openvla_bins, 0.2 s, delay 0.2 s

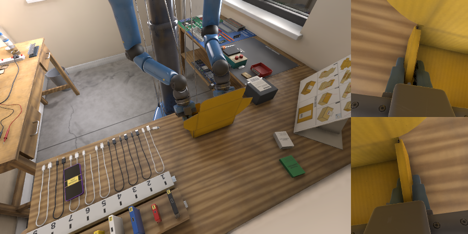R 69 48 802, 25 91 34, -93 32 -17, 13. L 265 -28 829, 24 91 33, -92 32 -21, 20. Base. Camera 688, -6 -62 -78

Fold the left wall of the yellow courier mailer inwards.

128 128 128 128 128 128 22 128 128 128 129 127 129 25 128 128 128
